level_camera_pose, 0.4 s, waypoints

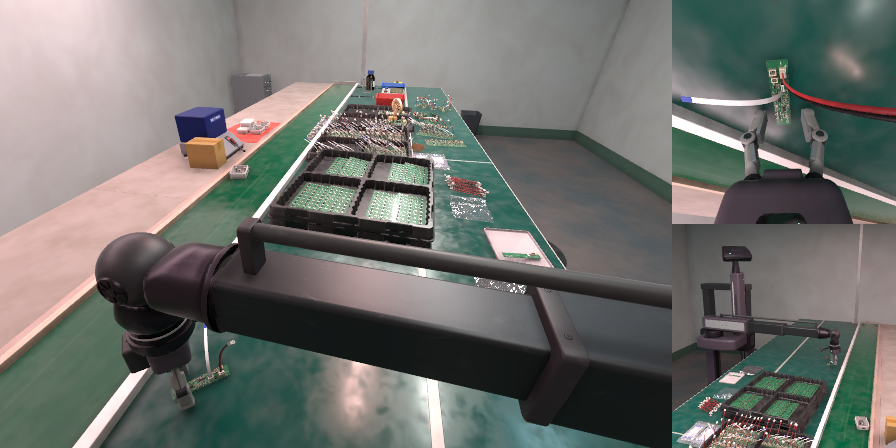R -195 407 254, 0 100 -1, 49 0 -87, 38. Camera 420, 1 52 85, 100 -2 0
R451602314500600499549500413038

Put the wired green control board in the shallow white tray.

hold
